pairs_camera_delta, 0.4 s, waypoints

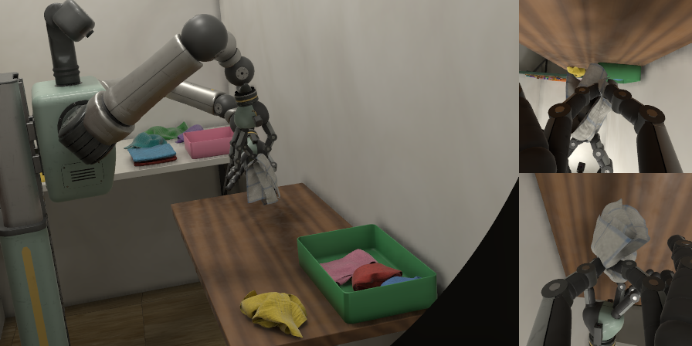R 5 -50 1900, 24 91 35, -92 32 -21, 0, tips 0 -9 144, 23 78 145, 0 9 146, -23 77 145. L 13 15 1995, 28 71 -65, 96 -16 24, 0, tips 0 7 146, 23 -100 132, 0 -11 149, -23 -100 131. Base. Camera 686, -9 -96 -27

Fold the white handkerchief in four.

R: position x=+0 y=+0 z=+0 grip=-1 thumb thumb_x=+0 thumb_y=+7 thumb_z=-3 index index_x=+0 index_y=+1 index_z=+0 middle middle_x=+0 middle_y=-11 middle_z=-5 ring ring_x=+0 ring_y=+0 ring_z=+0 | L: position x=-2 y=-9 z=+0 rotation rx=-0.1 ry=+0.0 rz=+0.0 grip=+1 thumb thumb_x=+0 thumb_y=+4 thumb_z=-1 index index_x=+0 index_y=-2 index_z=-2 middle middle_x=+0 middle_y=+4 middle_z=-3 ring ring_x=+0 ring_y=-3 ring_z=-3 | base forward=+0 left=+0 turn_left=+0.0
